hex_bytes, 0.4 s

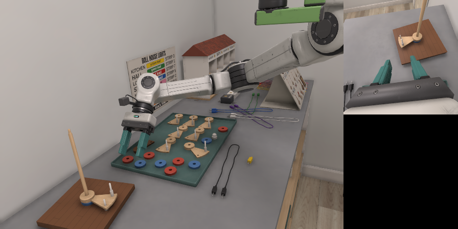R -162 387 671, -29 72 -63, -91 0 41, 52. Base. Camera 509, -4 38 92, 100 10 0

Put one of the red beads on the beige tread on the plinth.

4E84A3678A4680C586735800800800
